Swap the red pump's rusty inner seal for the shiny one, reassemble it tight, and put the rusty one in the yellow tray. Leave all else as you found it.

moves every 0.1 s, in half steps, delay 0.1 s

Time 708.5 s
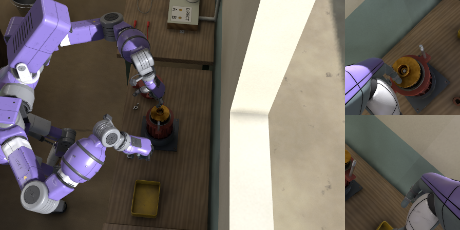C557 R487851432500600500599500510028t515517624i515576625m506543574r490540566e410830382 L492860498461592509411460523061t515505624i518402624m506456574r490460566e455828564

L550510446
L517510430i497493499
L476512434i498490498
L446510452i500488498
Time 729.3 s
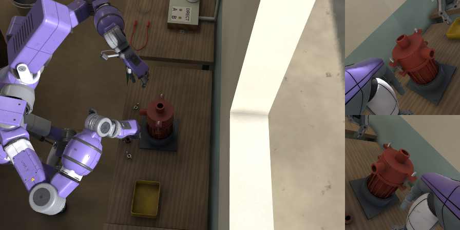C557 R475868458505600502590495543019t515523624i515571625m506543574r490540566e414839385 L480868522504600497417505556018t515477624i515430625m506457574r490459566e431834605

R496610499e478542496 L498612501
R500604500e485536500 L500604500
R500592500 L500590500
R500572500 L500572500
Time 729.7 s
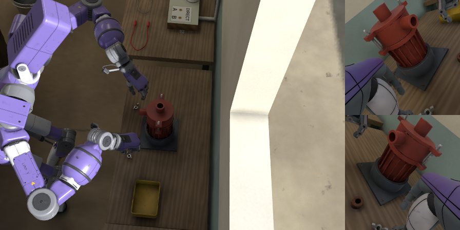C557 R475891457504600502590496543019t515523624i515571625m506543574r490540566e409847383 L480891523504600497417505556018t515477624i515430625m506457574r490459566e427843607

R500548500 L500550500
R500526500 L500528500
R500512500
L500502500
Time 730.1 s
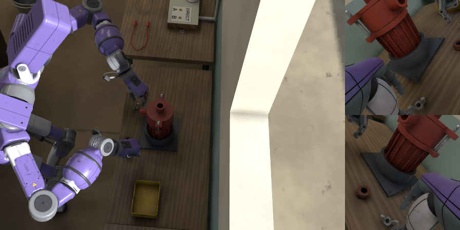C557 R475900457504600502590495543019t515523624i515571625m506543574r490540566e407852384 L480900523504600497417505556018t515477624i515430625m506457574r490459566e426849607

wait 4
R502500501
L502502501
hold
L500500500
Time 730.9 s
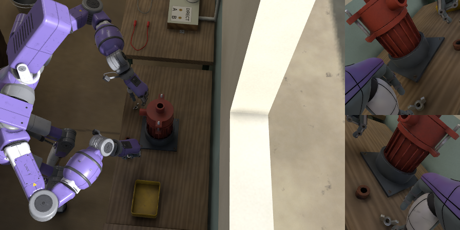C557 R475900457504600502590495543019t515523624i515571625m506543574r490540566e408853384 L480900523504600497417505556018t515477624i515430625m506457574r490459566e426849607

hold
R501502498500498500500t500502500i500497500 L500502500t500499500i500501500
R501510498501488498500t500504500i500495500 L498512499t500496500i500504500
R501518498501478498500i500495500 L496520499
R501522498500474500500t500503500i500495500 L498520499i500504500
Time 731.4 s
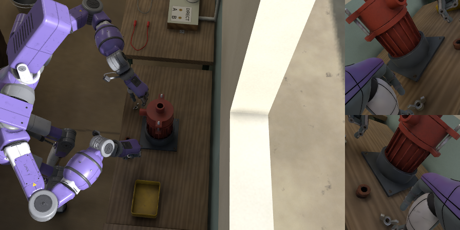C557 R475901457505600502589495546016t515525624i515568625m506543574r490540566e407853384 L480902523504600497417505556017t515476624i515431625m507457574r490459566e426849606

R501520498500476500500t500503500i500495500 L498516499t500497500i500504500
R500512500t500503500i500495500 L500510500i500504500
R500504500502496501500t500503500i501495500 L500504500t500497500i500504500
Rt500503500i501495500 Lt500497500i500504500
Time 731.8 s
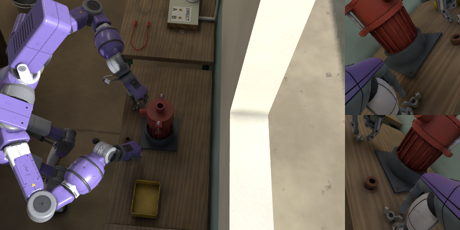C557 R475905457505600503580495559009t515528624i515562626m506543574r490540566e406853383 L479905523504600497417505556010t516472624i516436625m507457574r490459566e426851606

R500500500500500500500t500503500i501495500 Lt499497500i500504500
Rt499503500i500495500 Lt499497500i500504500
Rt499504500i500495500 L500500500t499497500i500504500
Ri501495500 Lt500497500i500504500
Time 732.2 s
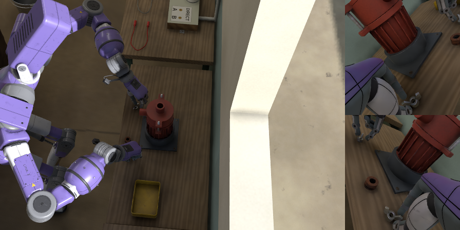C557 R475905457505600503580494560003t515532624i516556626m506543574r490540566e406853383 L479905523504600497417505556005t515468624i516440625m507457574r490459566e426851606

Rt500504500i500496499 Lt500497500i500505500
Rt500504500i500497499 Lt500497500i500505500
Rt500502501i500499500 Lt500496500i501505500
Rt501503499i501495499m500500499
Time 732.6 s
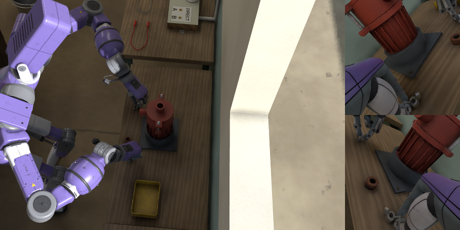C557 R475905457504600503580495560000t514535624i516552626m506543574r490540566e406853383 L479905523504600497417505556000t515465624i516445626m507457574r490459566e426851606

R500496500t502507497i502489496m500500497r500500497 L500496500t501500500
R500476500t502510496i503486495 L500478500t501497499i501506498
R500452500t501511496i502489495m500500497r500500497 L500452500t501492497i501510496m500500497r500500497
R500424500t501512496i501489496m500500497r500500497 L500424500t501488496i502511495e507462504
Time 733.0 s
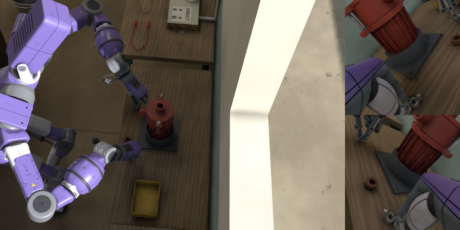C557 R475903457504600503580495559000t515536624i518550625m506543572r490540564e406852383 L479903523504600497417505556000t515464624i517448626m506457574r490459566e426850606

R500406500m500500497r500500497 L500404500i502510496m500500497r500500497e510452503
R500396500t502511497m500500497r500500497 L500396500m500500497r500500497
R500394500 L500394500i501511496m500500497
R504394501m500500497r500501497e521456506 L502392499m500500497r500500497
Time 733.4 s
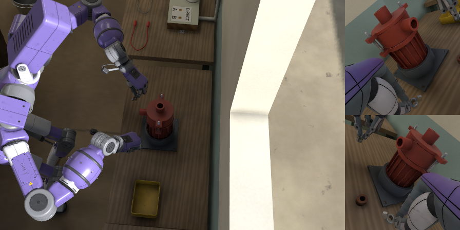C557 R475884457505600503580494559000t514536624i517550625m506543568r490540560e408845382 L479884523504600497417505556000t515463624i517449625m507457570r490459562e428842607

R508396502e523456507 L506396495
R517396507t503512496i502490496m500500497r500501498e535460517 L517396491m500500497r500499497
R529400513500502500500e546464527 L528400483
R549414519500508500500m500501498r500501499e557466538 L546414472
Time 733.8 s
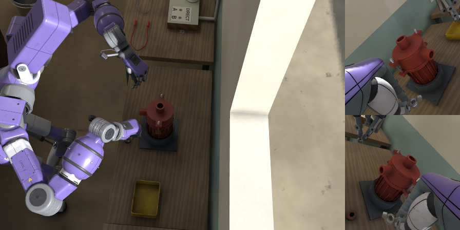C557 R477861458505600503580494560000t514536624i517549625m506543565r490541557e413836384 L481861522504600497417505556000t515463624i517449625m507457567r490459559e431833605

R567430527500516500500i501492497e566464551 L563432463m500499498r500499498
R583456536500518500500 L581456453
R591482538500518500500i501493497m500501499r499501499 L586482451501500498500
R583504536500516500500 L579504453m500499498r500499500
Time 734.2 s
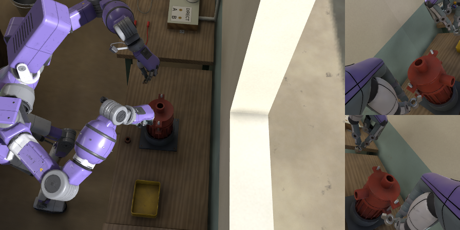C557 R490846463504600503585495552000t514535624i518548624m506544563r490542556e426829394 L494846514504600497417504556000t515463624i517449625m507456564r490458556e442826593

R567516527501514498500 L563516463
R541526517 L538526478
R515530507 L514528494e504506495
R504520501t504513496 L502520499
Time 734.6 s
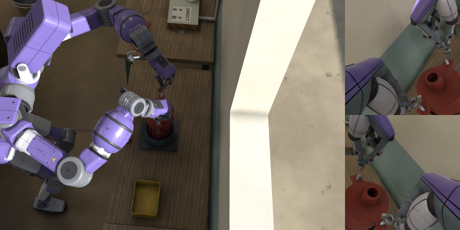C557 R504848469504600503590495544000t514535624i518548624m506545563r489543556e435829404 L507848506504600498417504556000t515463624i517449625m507455562r490457556e449826582

hold
L500502500
hold
hold
